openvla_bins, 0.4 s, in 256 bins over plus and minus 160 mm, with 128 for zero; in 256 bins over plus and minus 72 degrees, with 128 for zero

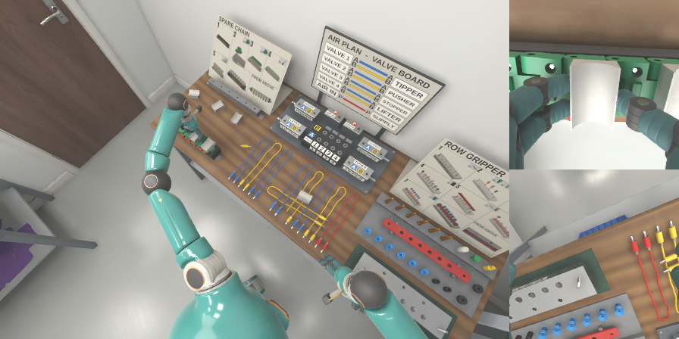R 252 335 733, 6 36 93, -51 -79 34, 126, tips 0 -75 146, 12 74 147, -12 74 147. L -264 -157 1106, 6 36 93, 77 58 -27, 32, tips 0 24 145, 12 -25 146, -12 -25 146. Base. Camera 1905, -6 -36 -93

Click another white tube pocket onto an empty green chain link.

128 128 128 128 128 128 255 128 128 128 128 128 128 128 128 128 129 126 122 128 128 128 77 128 139 131 128 117 130 128 117 130 128 128 128
